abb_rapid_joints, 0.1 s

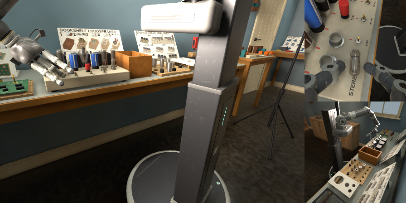R joints -43 73 16 62 -69 106 -140, 471 355 903, -6 -67 -74, -100 9 0, 34, tips 0 -31 177, 30 125 157, 0 26 178, -30 125 157. Torso joints 883. Base. Camera -289 625 1086, 57 -71 -41, -77 -64 4
MoveAbsJ [-43.2,72.8,15.7,62.5,-69.2,106.0,-140.1], vmax, fine, tool0;
g_MoveTo 33.8;
Set_thumb [0.0,-31.0,176.7];
Set_index [30.3,124.6,157.0];
Set_middle [0.0,26.1,178.2];
Set_ring [-30.3,125.2,156.6];
Set_torso [883.4];
Set_base [0.0,0.0,0.0];

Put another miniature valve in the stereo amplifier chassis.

MoveAbsJ [-46.8,77.0,12.1,55.3,-71.7,114.2,-146.8], vmax, fine, tool0;
g_MoveTo 33.9;
Set_thumb [0.0,-30.8,177.1];
Set_index [30.3,124.6,157.1];
Set_middle [0.0,26.8,178.4];
Set_ring [-30.3,125.2,156.8];
Set_base [0.2,0.0,0.0];
